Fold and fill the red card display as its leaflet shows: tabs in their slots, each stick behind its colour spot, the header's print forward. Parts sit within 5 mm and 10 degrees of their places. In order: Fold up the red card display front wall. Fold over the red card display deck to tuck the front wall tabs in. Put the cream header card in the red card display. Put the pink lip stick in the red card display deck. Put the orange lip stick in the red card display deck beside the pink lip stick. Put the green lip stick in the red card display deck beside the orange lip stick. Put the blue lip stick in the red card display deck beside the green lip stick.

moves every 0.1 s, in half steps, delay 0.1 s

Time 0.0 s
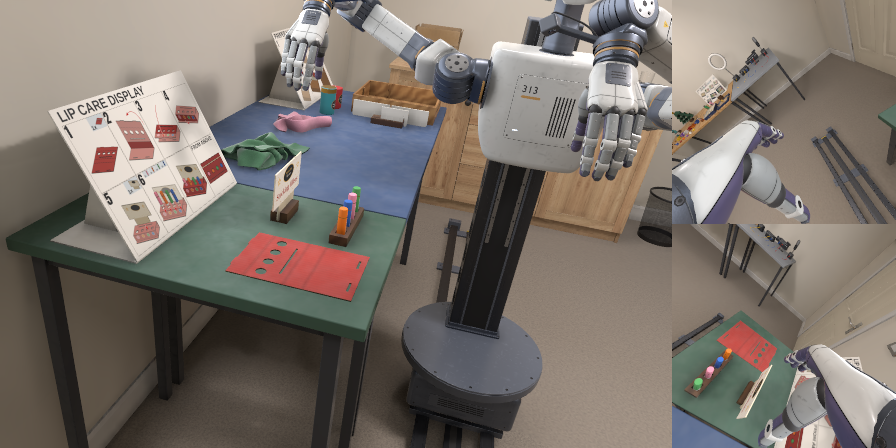C527 R493561533500600500476500403096t515488623i521606624m504606625r487607622l472604602e519532633 L599558435500600500524500597096t515512623i521394624m504394625r487393622l472396602e681543473

hold
B501500499
B503500495
B506500489
B510500484
B514500479
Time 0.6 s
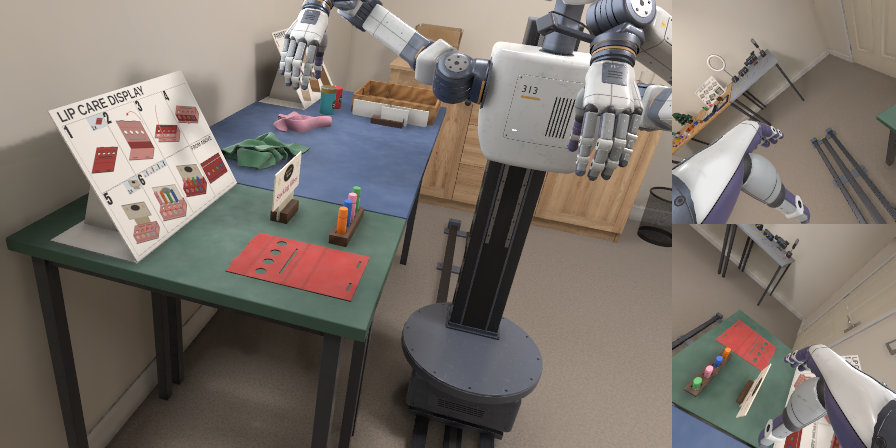C527 R492561534500600500474500403096t515488623i521606624m504606625r487607622l472604602e520532634 L596558434500600500526500597096t515512623i521394624m504394625r487393622l472396602e679543471

B517500475
B520500470
B524501465
B529502460
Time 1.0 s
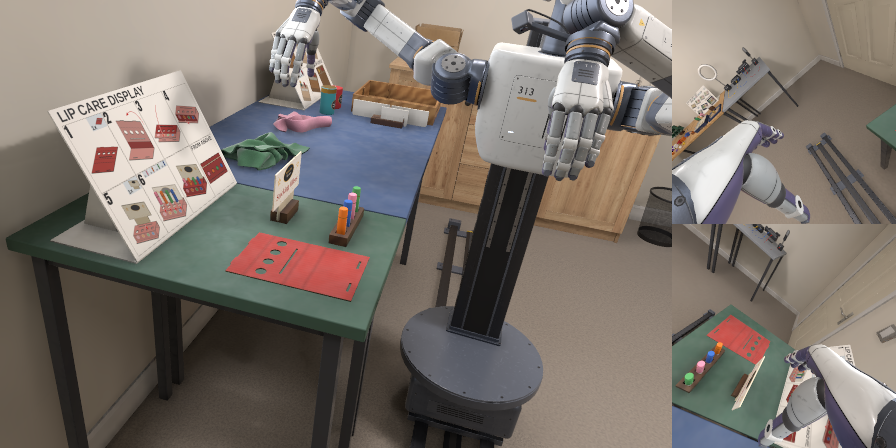C527 R486561539500600500467500406096t515488623i521606624m504606625r487607622l472604602e522532636 L583558431500600500533500594096t515512623i521394624m504394625r487393622l472396602e668543461

B533503455
B536505452
B540506447
B544508444
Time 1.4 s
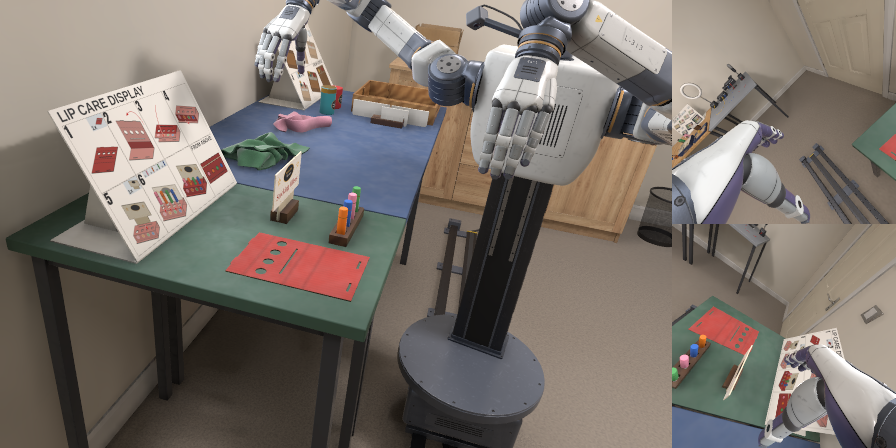C527 R479561546500600500455500411096t515488623i521606624m504606625r487607622l472604602e527532637 L560558426500600500546500589096t515512623i521394624m504394625r487393622l472396602e648543445

B547512441
B550515438
B553518435
B556523432
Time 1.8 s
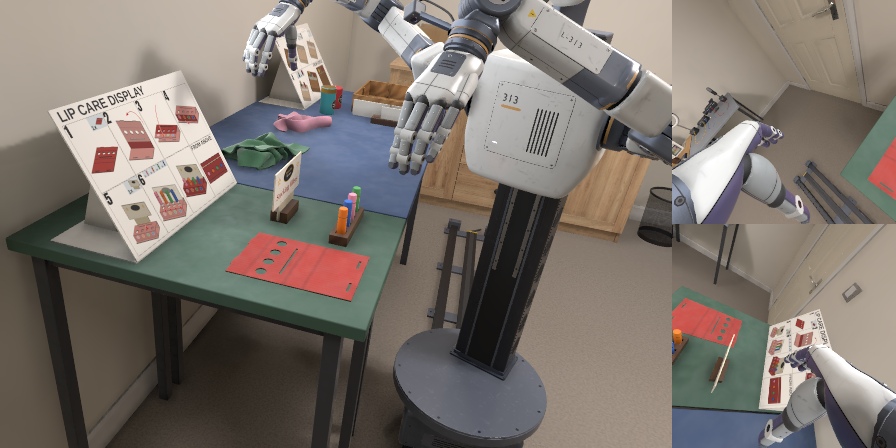C527 R472561554500600500439500421096t515488623i521606624m504606625r487607622l472604602e536532635 L531558421500600500561500579096t515512623i521394624m504394625r487393622l472396602e621543424

B557527431
B559531429
B560535426
B560540425
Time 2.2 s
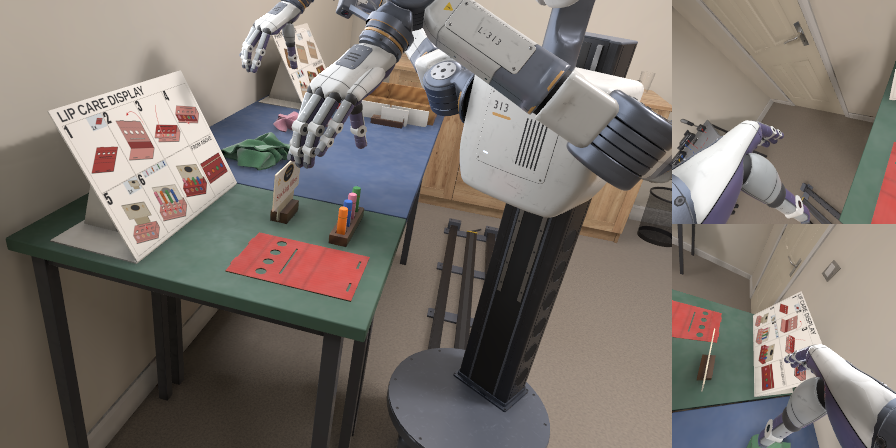C527 R470561560500600500424500435096t515488623i521606624m504606625r487607622l472604602e550532625 L500558418500600500576500565096t515512623i521394624m504394625r487393622l472396602e588543401

B558545424
B555548425
B553551424
B550554424
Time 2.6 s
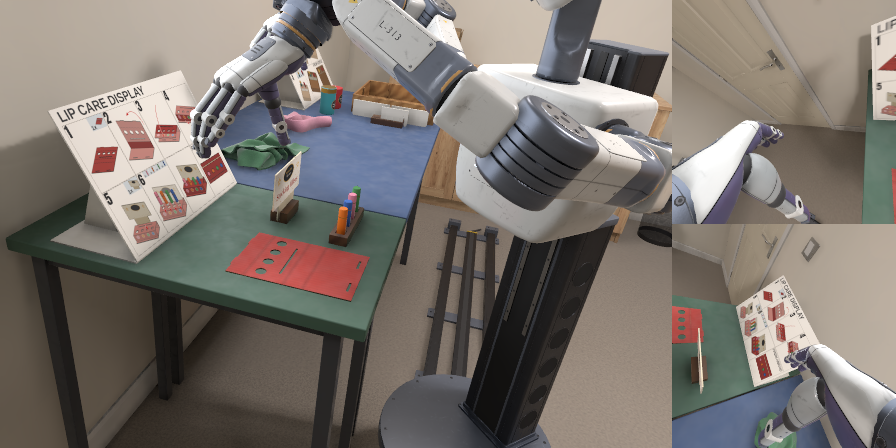C527 R475561562500600500411500454096t515488623i521606624m504606625r487607622l472604602e568532608 L471559417500600500589500546096t515512623i521394624m504394625r487393622l472396602e554543381

B546556425
B542557426
B538558427
B532558429
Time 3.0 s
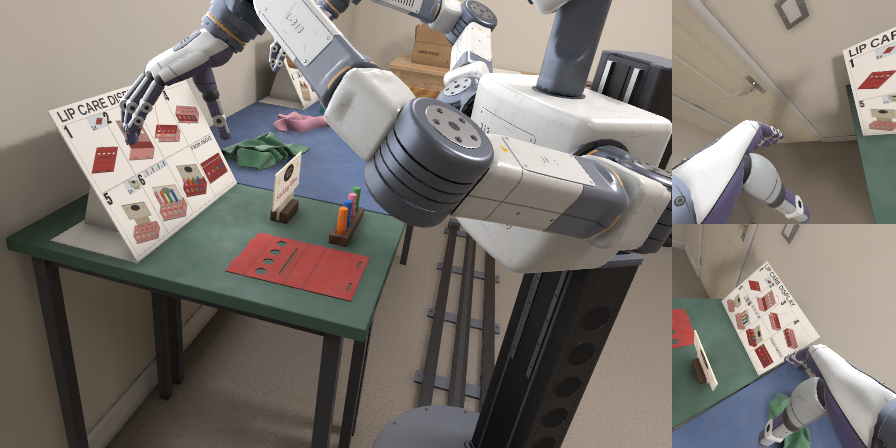C527 R487561560500600500403500476096t515488623i521606624m504606625r487607622l472604602e589532584 L450559421500600500597500524096t515512623i521394624m504394625r487393622l472396602e522543366

B528558430
B524556433
B520554436
B516551439
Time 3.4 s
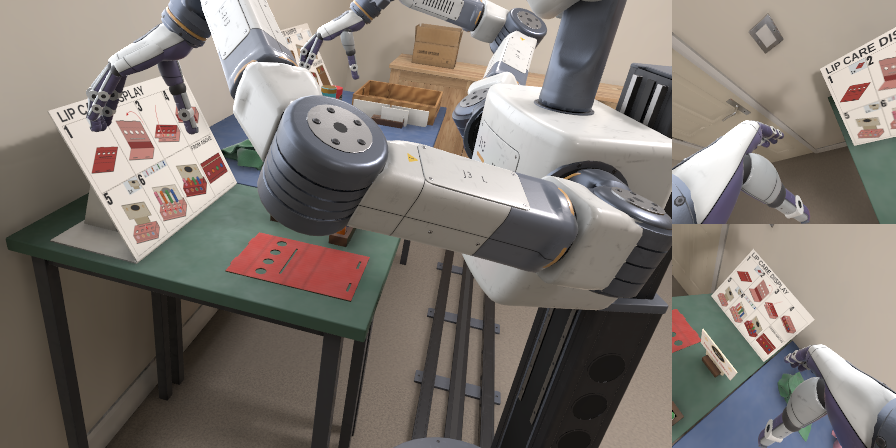C527 R505561555500600500400500497096t515488623i521606624m504606625r487607622l472604602e609532556 L439558426500600500600500503096t515512623i521394624m504394625r487393622l472396602e497543358

B512547442
B509544445
B506540450
B504536454
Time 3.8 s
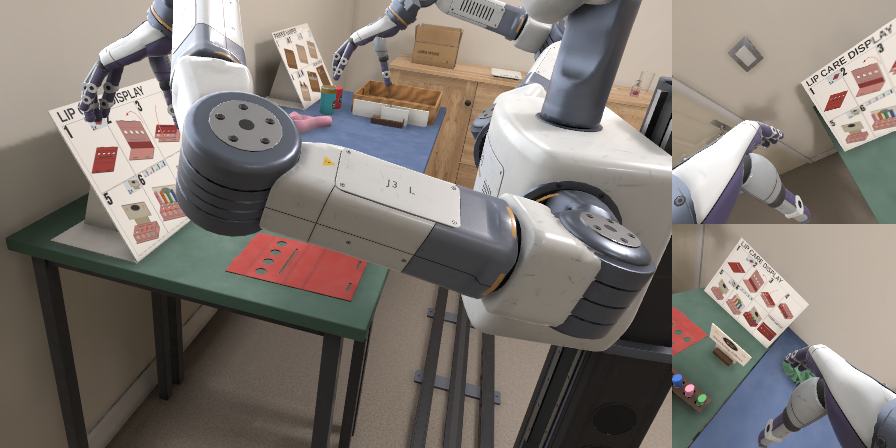C527 R523561548500600500401500515096t515488623i521606624m504606625r487607622l472604602e626532531 L435558433500600500599500485096t515512623i521394624m504394625r487393622l472396602e480543355

B503531458
B502528462
B500525466
B499521472
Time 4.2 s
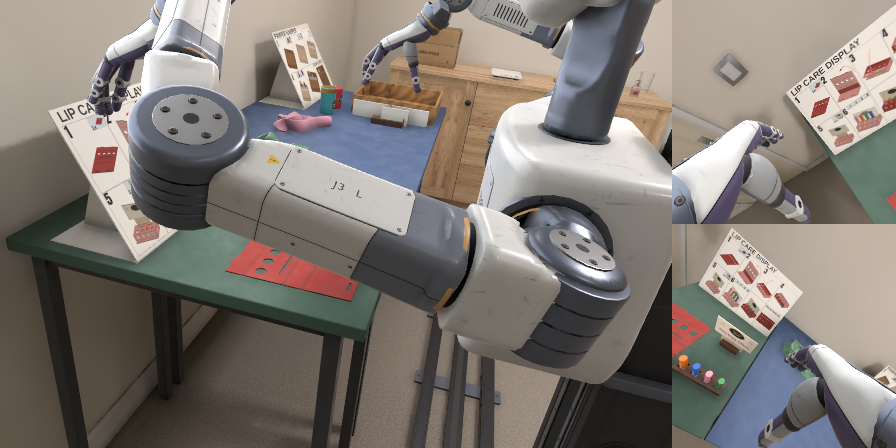C527 R538561542500600500404500528096t515488623i521606624m504606625r487607622l472604602e638532511 L436558439500600500596500472096t515512623i521394624m504394625r487393622l472396602e471543356

B499517476
B499512481
B500509487
B500506492
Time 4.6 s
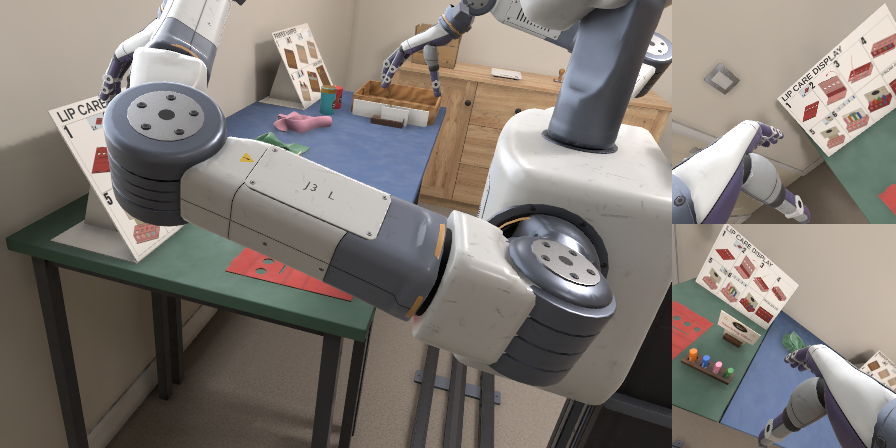C527 R548561537500600500406500535096t515488623i521606624m504606625r487607622l472604602e644532499 L438558443500600500593500465096t515512623i521394624m504394625r487393622l472396602e466543358

hold
hold
hold
hold
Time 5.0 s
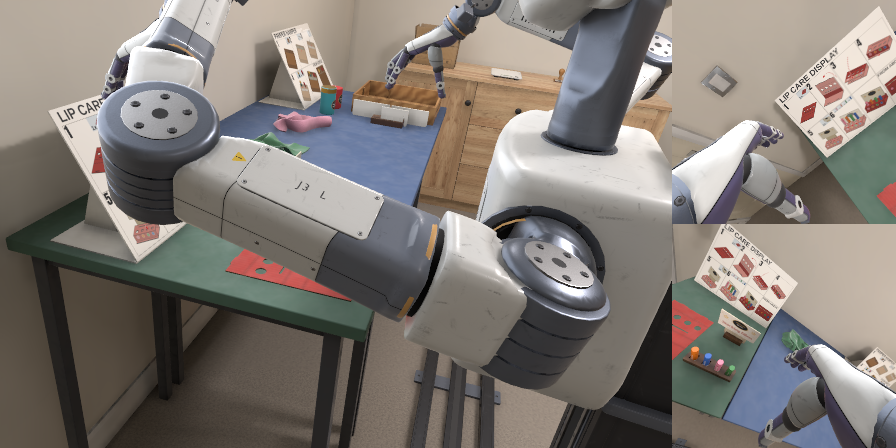C527 R550561536500600500407500537096t515488623i521606624m504606625r487607622l472604602e645532497 L439558444500600500593500463096t515512623i521394624m504394625r487393622l472396602e465543358

hold
hold
hold
hold
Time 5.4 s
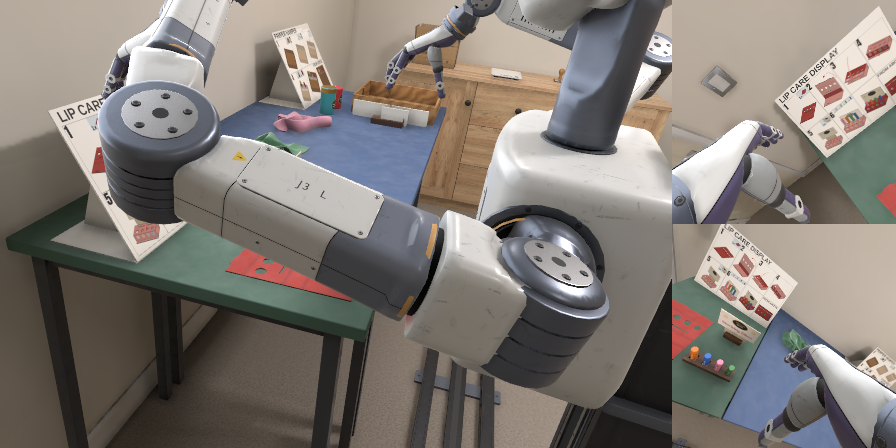C527 R550561536500600500407500537096t515488623i521606624m504606625r487607622l472604602e645532497 L439558444500600500593500463096t515512623i521394624m504394625r487393622l472396602e465543358

hold
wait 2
Re501494498 Le498498499
R500502500e503490499 L500502500e497496496
Re503486499 Le497494496
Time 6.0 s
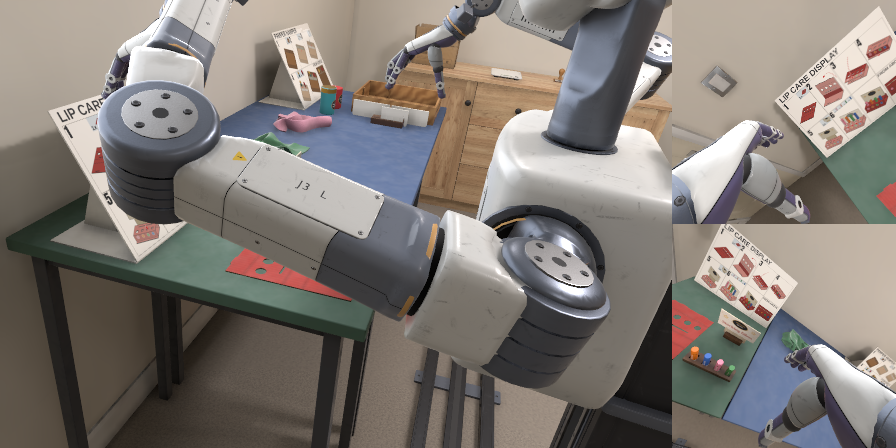C527 R550561536500600500407500537096t515488623i521606624m504606625r487607622l472604602e645532497 L439558444500600500593500463096t515512623i521394624m504394625r487393622l472396602e465543358

Re503484499 Le496492495
Re504482497 Le496490495
Re504478497 Le496490495
Re504476497 Le496488495
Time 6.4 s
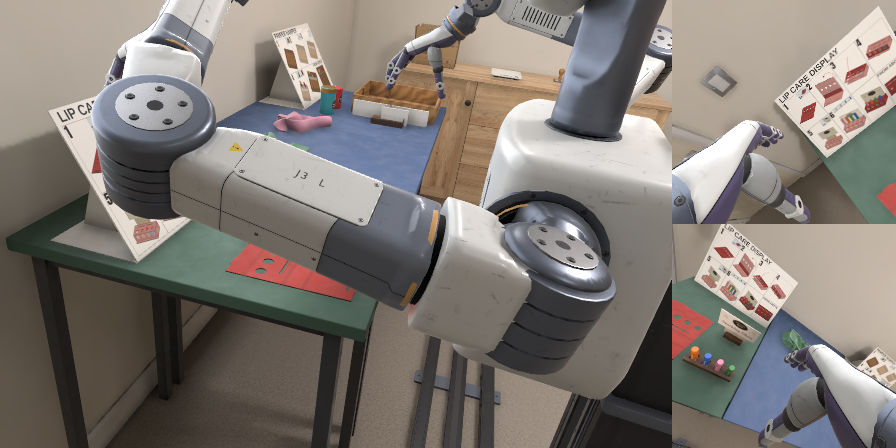C527 R550562536500600500407500537096t515488623i521606624m504606625r487607622l472604602e646529497 L439559444500600500593500463096t515512623i521394624m504394625r487393622l472396602e465541357

Re504472497 Le495486493
Re504468497 Le495484493
Re504466497 Le495484493
Re504464497 Le495484493
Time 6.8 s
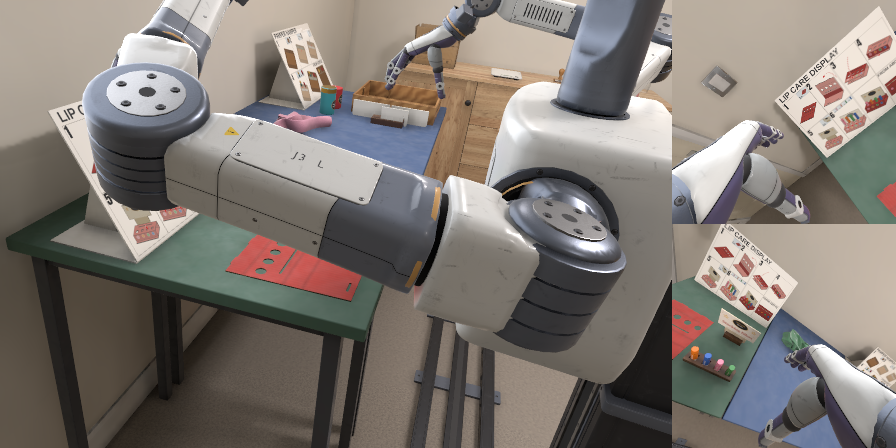C527 R550562536500600500407500537096t515488623i521606624m504606625r487607622l472604602e647523496 L439559444500600500593500463096t515512623i521394624m504394625r487393622l472396602e464538356

Re503464499 Le496484495
Re503462499 Le497482494
Re502462501 Le497482494
Re502460501 Le497480494
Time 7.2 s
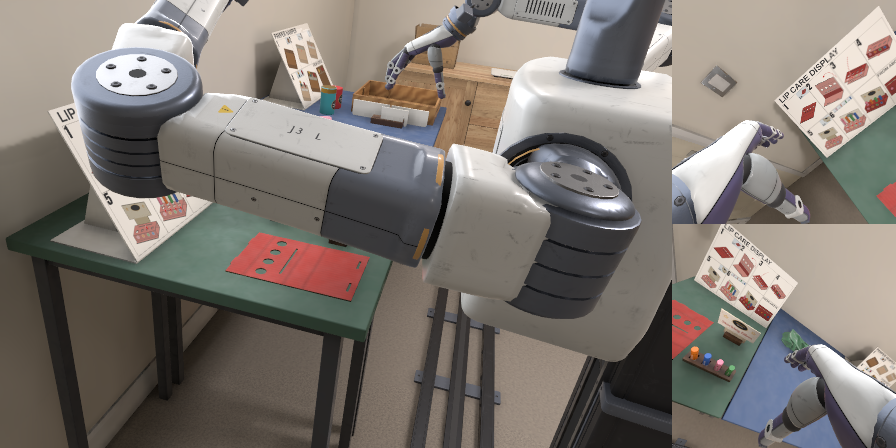C527 R550561536500600500407500537096t515488623i521606624m504606625r487607622l472604602e647516496 L439559444500600500593500463096t515512623i521394624m504394625r487393622l472396602e463535355

Re499458502 Le497480494
R500502500e499458502 Le497480494
Re498458504 Le498480495
Re498456504 Le498480495
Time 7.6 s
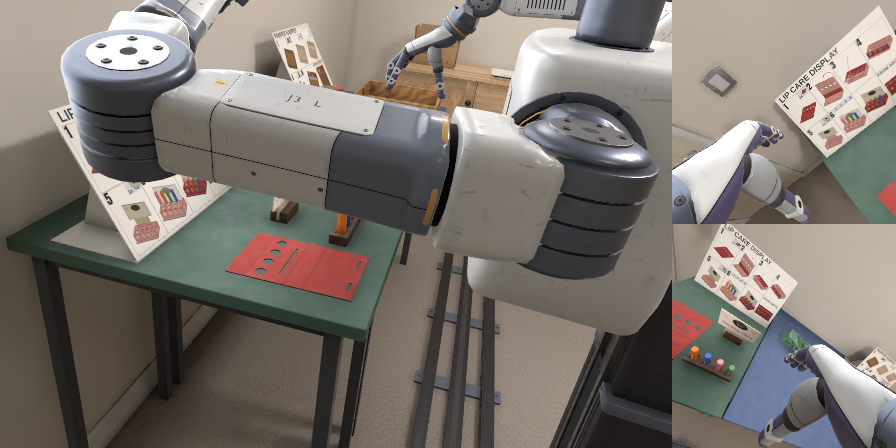C527 R550562536500600500407500537096t515488623i521606624m504606625r487607622l472604602e648508496 L439559444500600500593500463096t515512623i521394624m504394625r487393622l472396602e462531353

Re497456505 Le498480495
R500500500e494456506 Le498478495
Re494458506 Le500478496
Re493460508 Le500480496
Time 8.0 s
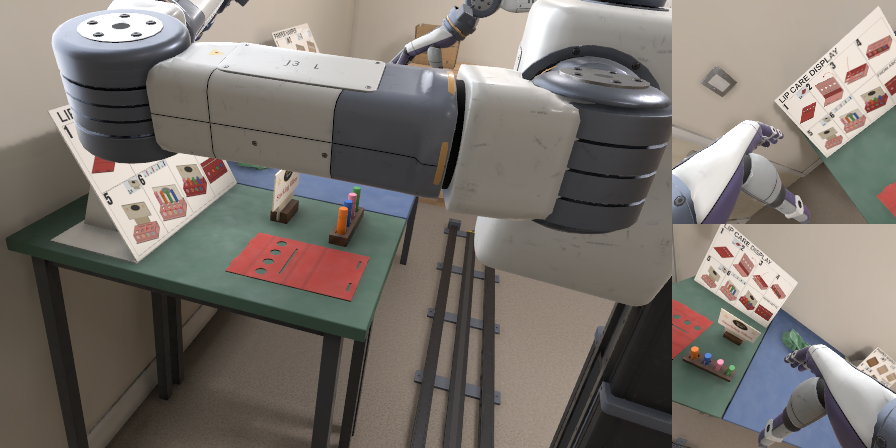C527 R550562536500600500407500537096t515488623i521606624m504606625r487607622l472604602e647499497 L439559444500600500593500463096t515512623i521394624m504394625r487393622l472396602e462526352

Re493458508 Le500480496
Re493458510 Le500478496
Re493458510 Le502478496
Re490458510 Le502478496
